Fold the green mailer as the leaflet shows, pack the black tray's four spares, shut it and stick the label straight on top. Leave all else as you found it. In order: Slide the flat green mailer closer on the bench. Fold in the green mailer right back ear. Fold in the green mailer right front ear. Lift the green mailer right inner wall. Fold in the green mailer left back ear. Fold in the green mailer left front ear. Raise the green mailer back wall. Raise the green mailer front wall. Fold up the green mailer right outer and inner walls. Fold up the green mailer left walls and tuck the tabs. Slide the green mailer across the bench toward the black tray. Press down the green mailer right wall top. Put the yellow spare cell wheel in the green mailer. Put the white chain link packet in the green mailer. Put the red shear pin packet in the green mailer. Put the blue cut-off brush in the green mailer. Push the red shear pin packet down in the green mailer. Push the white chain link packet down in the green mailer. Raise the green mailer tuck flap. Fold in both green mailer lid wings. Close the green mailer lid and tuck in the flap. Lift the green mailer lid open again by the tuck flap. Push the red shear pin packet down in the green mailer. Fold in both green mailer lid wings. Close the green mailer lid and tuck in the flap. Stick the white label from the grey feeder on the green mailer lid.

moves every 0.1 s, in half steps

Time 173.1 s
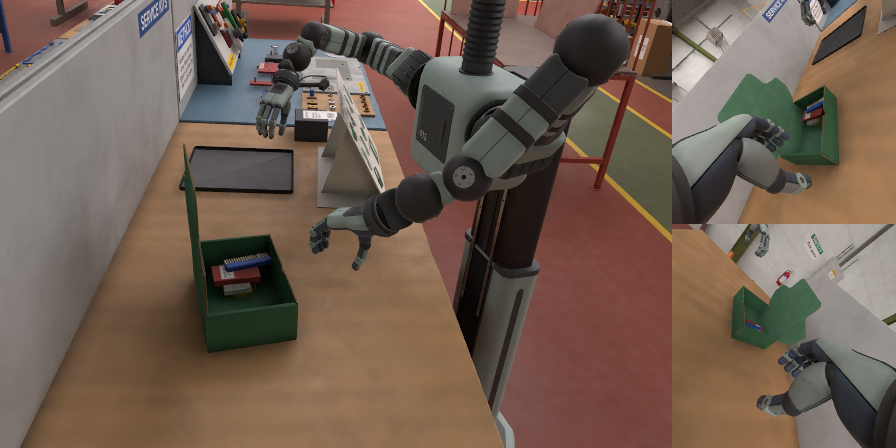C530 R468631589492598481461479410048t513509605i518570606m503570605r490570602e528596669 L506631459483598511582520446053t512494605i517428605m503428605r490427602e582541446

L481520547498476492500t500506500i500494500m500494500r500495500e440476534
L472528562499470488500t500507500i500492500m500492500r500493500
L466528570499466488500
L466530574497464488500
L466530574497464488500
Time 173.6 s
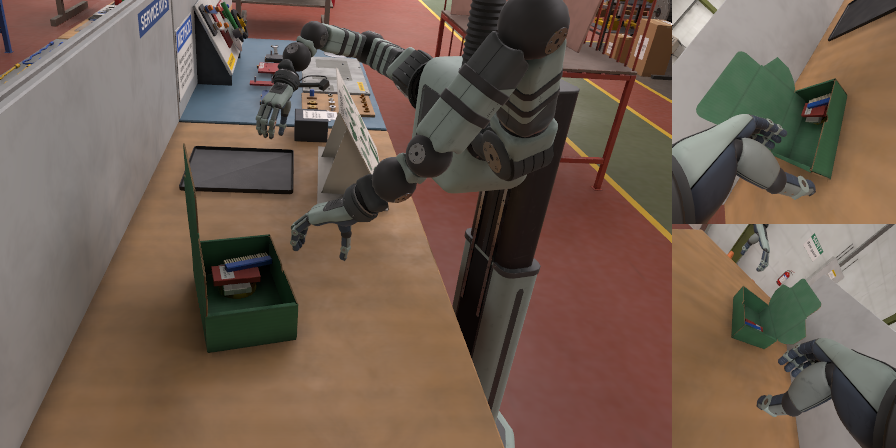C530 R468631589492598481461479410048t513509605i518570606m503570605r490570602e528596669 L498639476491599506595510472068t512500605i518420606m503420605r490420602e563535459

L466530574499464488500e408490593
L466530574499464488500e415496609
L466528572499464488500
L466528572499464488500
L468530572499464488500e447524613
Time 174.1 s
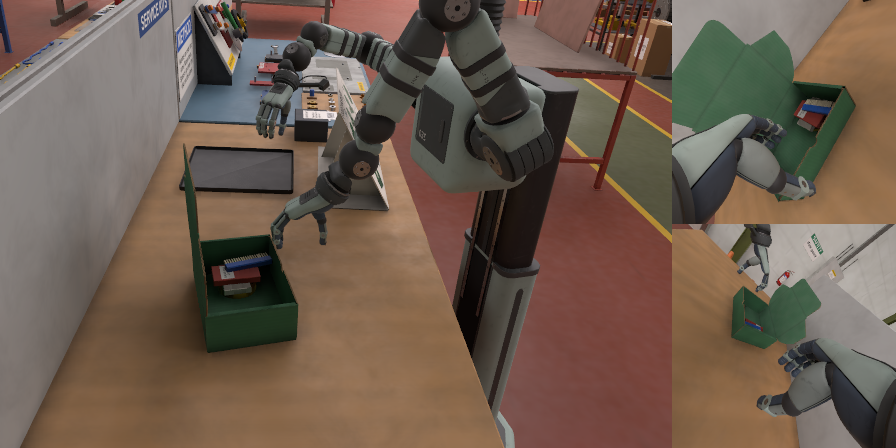C530 R468631589492598481461479410048t513509605i518570606m503570605r490570602e528596669 L489648497503600502600497504068t512501605i518420605m503420605r490420602e541535491

L468534570499464488500e452536569
L470546558499468490500e444550533
L475560543500476494500e437562510
L487568523500488498500e438568490
L493568510e447568479
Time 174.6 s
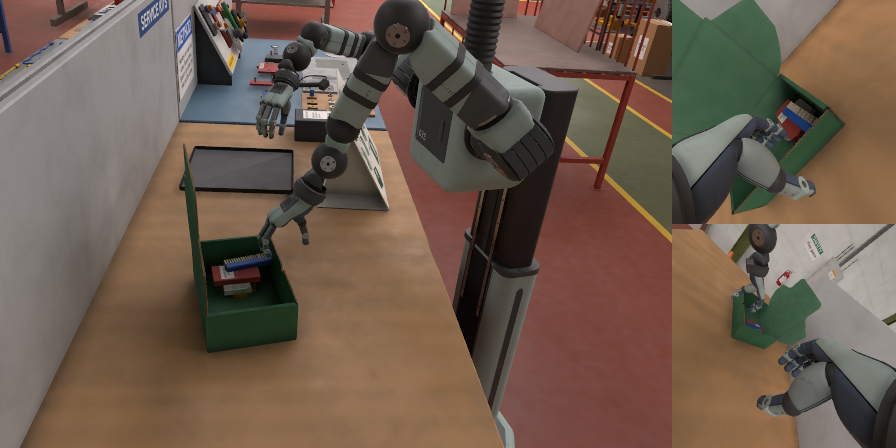C530 R468631589492598481461479410048t513509605i518570606m503570605r490570602e528596669 L482662511510599503595489528068t512501605i518420605m503420605r490420602e526549499

L500556502e461556484
L502542500500500500500e471546484
L502534498e477540481
L500528496e483534487
L492516494
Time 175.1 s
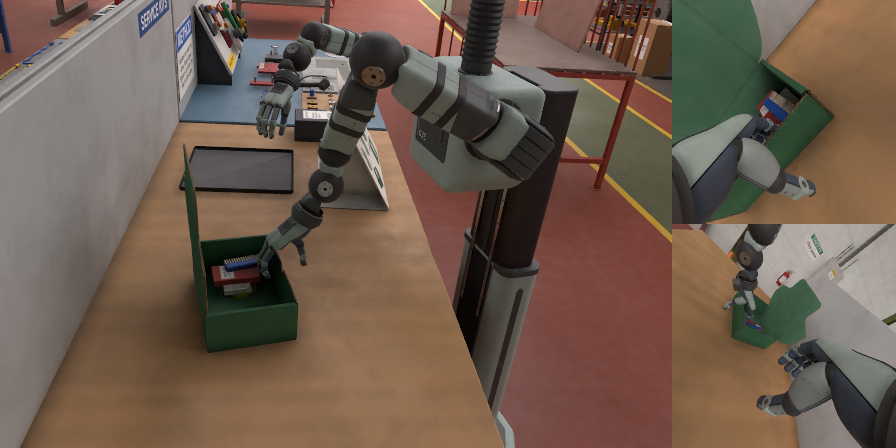C530 R469631589492598481461479410048t513509605i518570606m503570605r490570602e528596669 L481674512510599503595489528068t512501605i518420605m503420605r490420602e518561494

L487504491
L484500493
L482500493
L486498495
L492494496m500499501
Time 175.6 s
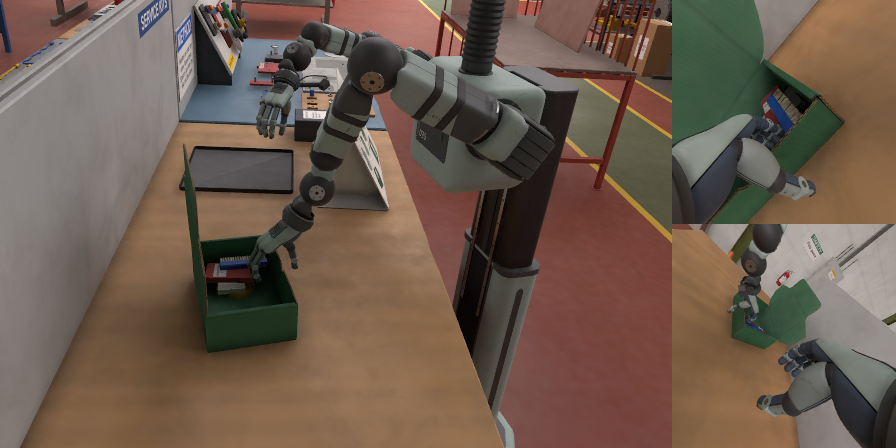C530 R469631589492598481461479410048t513509605i518570606m503570605r490570602e528596669 L476675510510599503595490528068t512501605i518420605m503421605r490420602e517563493

L502474496
L512450499
L516428497
L514416495
L512420495
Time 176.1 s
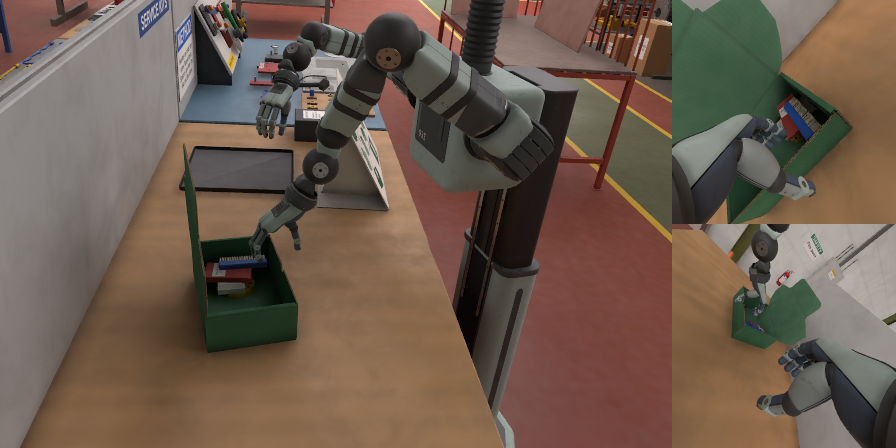C530 R469631589492598481461479410048t513509605i518570606m503570605r490570602e528596669 L478660510510599503595490528068t512501605i518420605m503420606r490420602e525551491

L508434494
L504462496
L502488498
hold
hold
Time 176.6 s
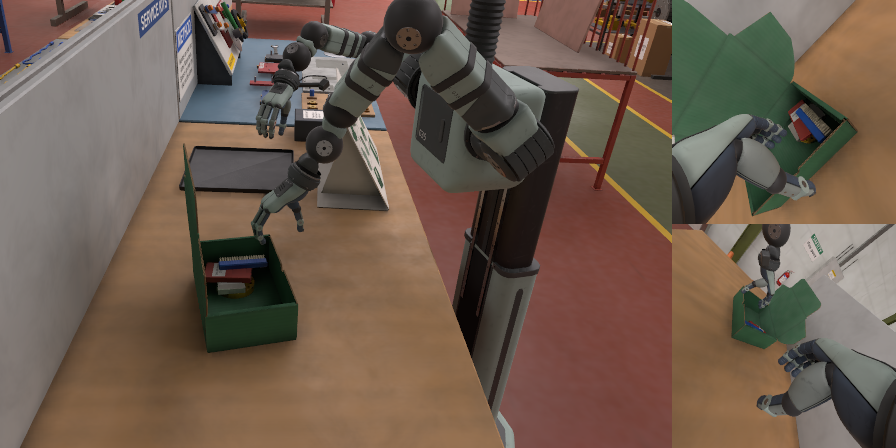C530 R468631589492598481461479410048t513509605i518570606m503570605r490570602e528596669 L479651509510599503595489528068t512501605i518420605m503420606r490420602e530544490

hold
hold
L504498496
L504498496
hold
hold
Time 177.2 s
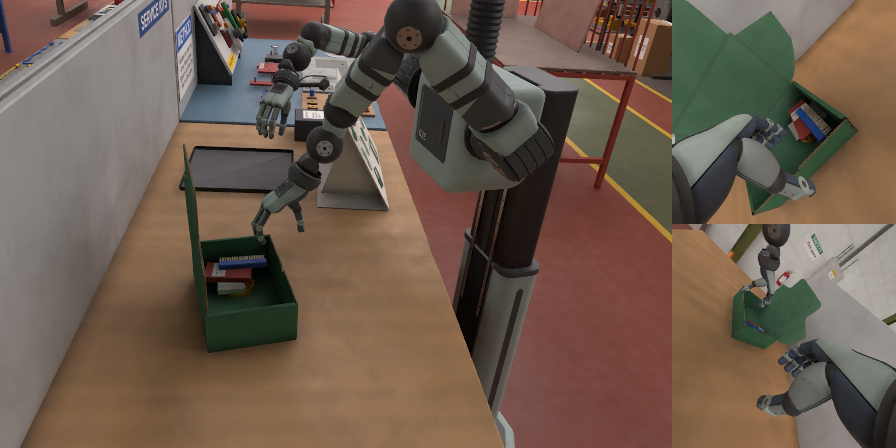C530 R469631589492598481461479410048t513509605i518570606m503570605r490570602e528596669 L479651509510599503595489528068t512501605i518420605m503420606r490420602e530544490

L481506487500500504500t501505500i500496500m500496499r500495500
L457512475498502508500t501506500i500494500m500494500r500493500
L436518466497504510500m500495500
L424524461497504512500
L432540466497504510500t500501500
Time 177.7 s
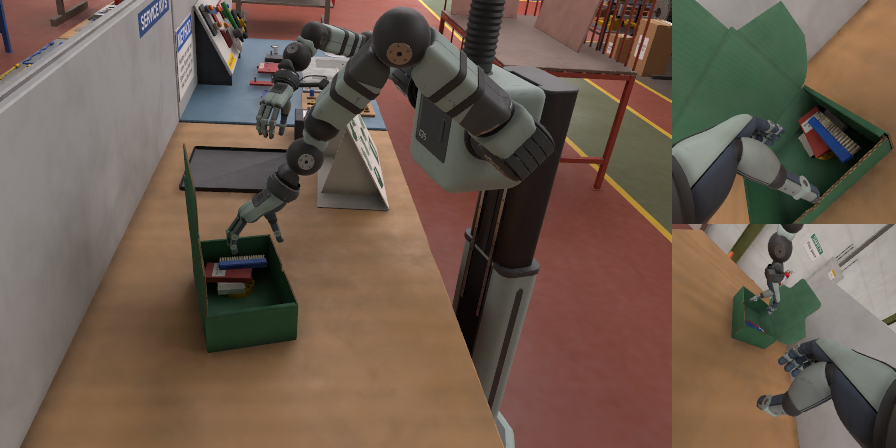C530 R468631589492598481461479410048t513509605i518570606m503570605r490570602e528596669 L465655502504600501596496526080t513507604i518414605m503414606r489413602e525551487

L449552475498502508500
L471558486
L486558493
L496548496
L500540498
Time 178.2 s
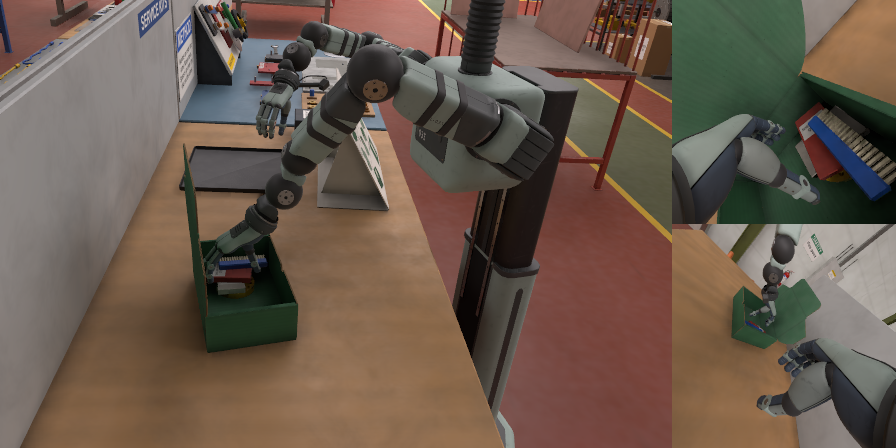C530 R468631589492598481461479410048t513509605i518570606m503570605r490570602e528596669 L456670499500600500597500526081t513508604i518414605m503414606r489413602e517565487

L504536500
L502532498
L496526496
L492516496
L496506498
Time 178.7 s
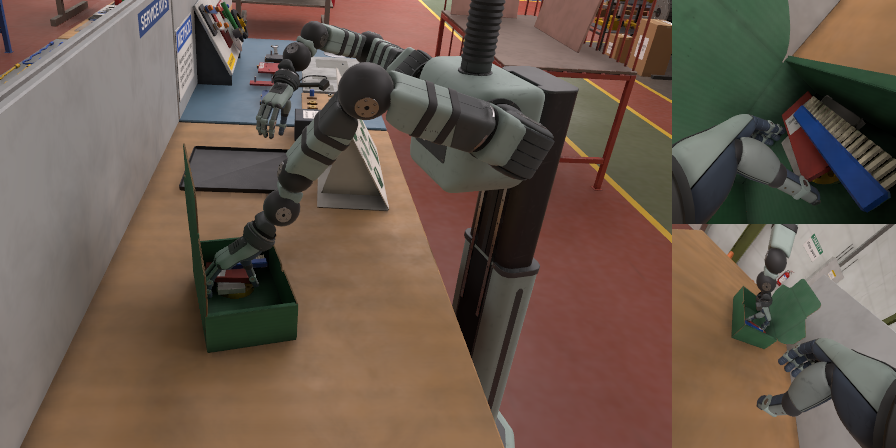C530 R469631589492598481461479410048t513509605i518570606m503570605r490570602e528596669 L455678498500600500597500526081t513509604i518414605m503414606r489413602e514572487

L500502498
Lt500497501
hold
Lt500498501m500501500r500501500
Lt500499500i500504500m500504499r500505500
Li500507500m500508499r500508500
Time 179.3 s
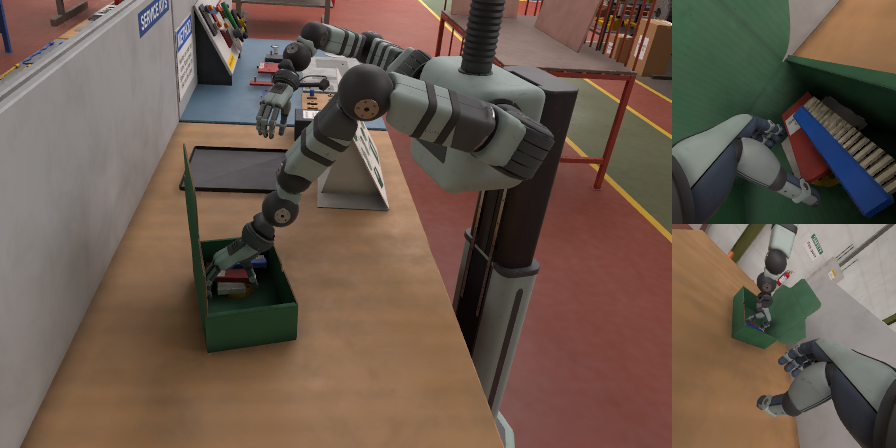C530 R469631589492598481461479410048t513509605i518570606m503570605r490570602e528596669 L455679498500600500597500526080t512509604i518417606m503417605r490416602e514572487

Lt501501500i500509500m500510500r500510500
Li500510500m500510501r500511500
Li500510500m500505500r500505500
Li500504500m500505500r500505500
Li500503500m500504500r500503500
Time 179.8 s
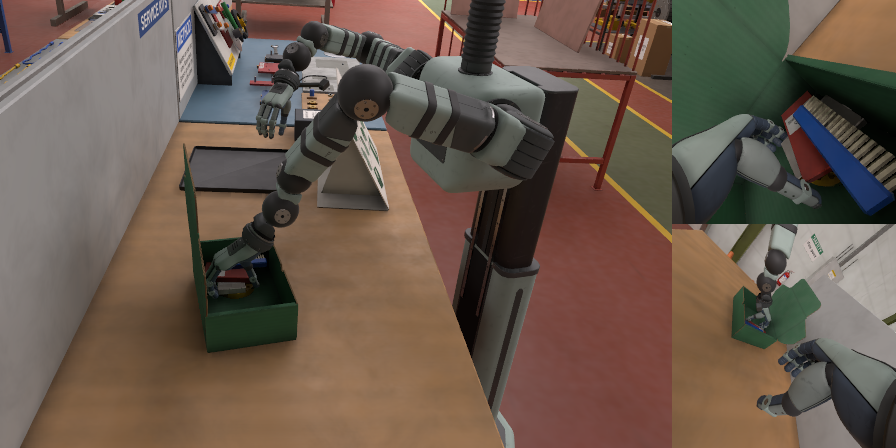C530 R469631589492598481461479410048t513509605i518570606m503570605r490570602e528596669 L455679498500600500597500526070t513511603i517429606m503428605r490427602e514572487

Lt500495502i500501500m500501500r500505500
Lt500490503i500503500m500501500
Lt500485503i500506499m500502499
Li500507499
Lt500488501i500508499m500505499r500502500
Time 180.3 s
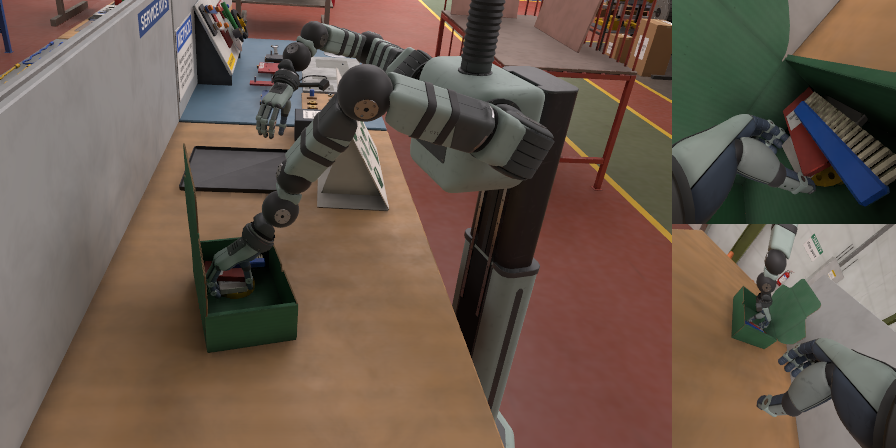C530 R468631589492598481461479410048t513509605i518570606m503570605r490570602e528596669 L455679498500600500597500526053t513498606i517433605m503431605r490432602e514572487

Lt500491501i500507500m500505500r500505500
Li500508499m500505500r500505500
L504498492t501491500r500504500
L507498484i500508499
L509498481r500502500
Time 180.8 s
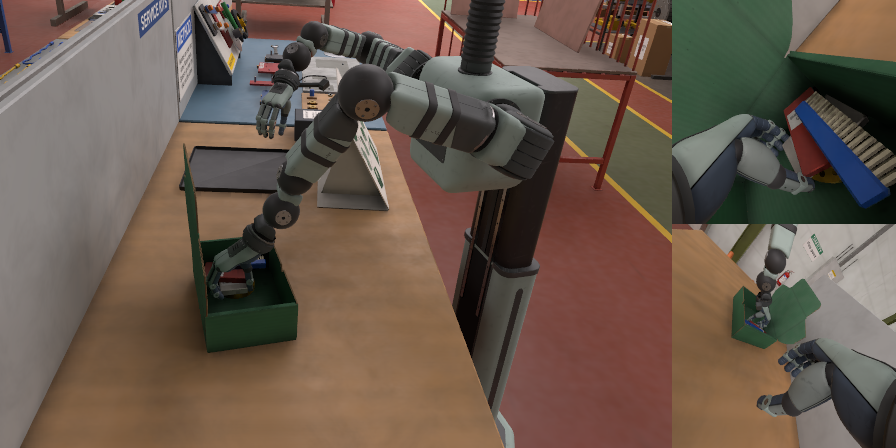C530 R468631589492598481461479410048t513509605i518570606m503570605r490570602e528596669 L455679497500600500597500526050t513497606i518434605m503435605r490438602e514572486

L507498480t500490500i499508499
L507500482i499509499m500502500r500502500
L507500484
L507498490
hold
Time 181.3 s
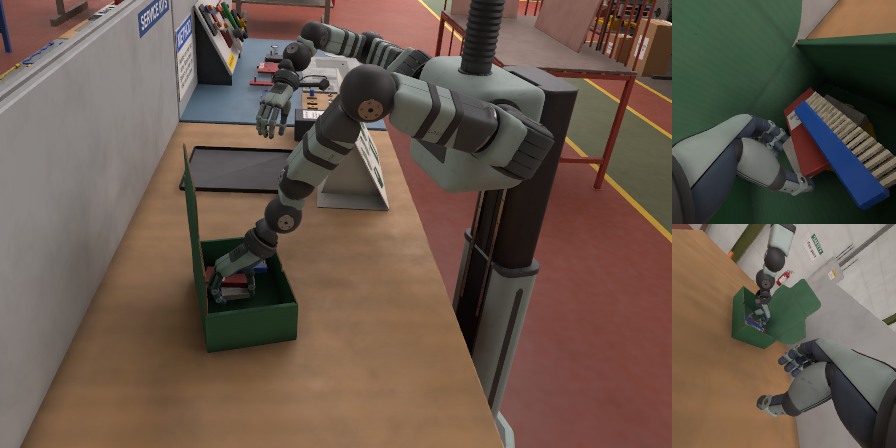C530 R468631589492598481461479410048t513509605i518570606m503570605r490570602e528596669 L457679493500600500597500526049t512497606i518435605m503436605r490440602e515571484

Lt501489500m500503499
hold
Lt501492500i500507499m500502499
Lt500497500i500502500m501500500
Lt500501500i500499500m500499500
Lr500499500
Lt500501501i500499500m500498501r500498500
Li500499500
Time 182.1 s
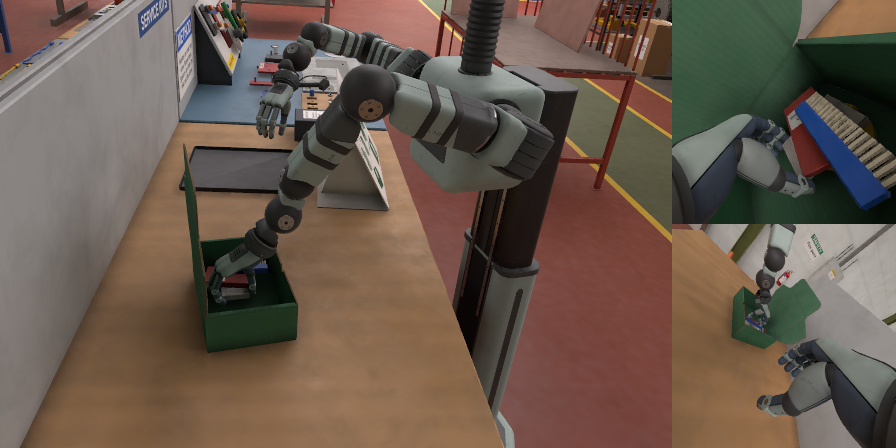C530 R468631589492598481461479410048t513509605i518570606m503570605r490570602e528596669 L457679493500600500597500526053t512500605i518433605m503435605r490439602e515571484

Lt500502500i500497500m500496500r500496500
Lt500506499i500493500m500492500r500492500
Lt500508498i500490500m500489500r500490500
Li500490500m500488500r500489500
Lr500489500
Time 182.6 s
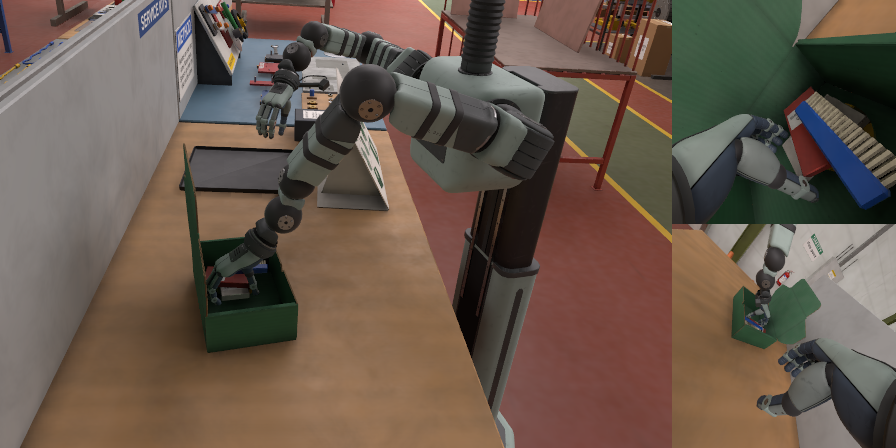C530 R468631589492598481461479410048t513509605i518570606m503570605r490570602e528596669 L457679493500600500597500526069t512506605i518424605m503425605r490430602e515571484

Lt501501500r500491500
Lt500499500
hold
L504498496t500498500
L509498490t500498500
